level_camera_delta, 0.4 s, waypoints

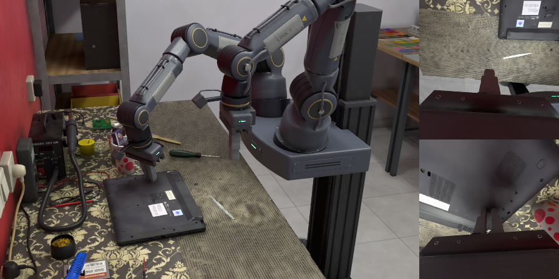R -170 711 1319, 15 96 21, -81 0 59, 10. L 62 514 1066, 0 100 -1, -24 1 97, 0. Base. Camera 747, 0 41 91, 100 -1 0

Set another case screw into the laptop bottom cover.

R522411564501526499501 L500500500500500500500 B500500500
